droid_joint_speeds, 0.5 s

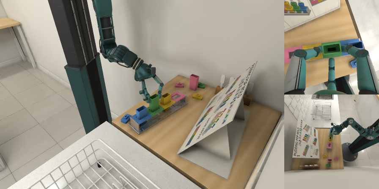R joints 49 -7 121 43 -70 103, 395 -234 1022, 39 -33 -86, -89 -38 -26, 42, tips 0 -33 152, 29 17 152, -18 11 150. Torso joints 838. Base. Camera 599 -906 1549, -28 76 -59, 95 32 -5

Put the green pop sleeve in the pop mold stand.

[0.01, -0.02, -0.17, 0.07, 0.12, -0.15, 0.82, 0.000, 0.000, 0.000, 0.002, 0.002, 0.000, -0.003, 0.001, 0.000, 0.000, 0.000, 0.000, 0.000]
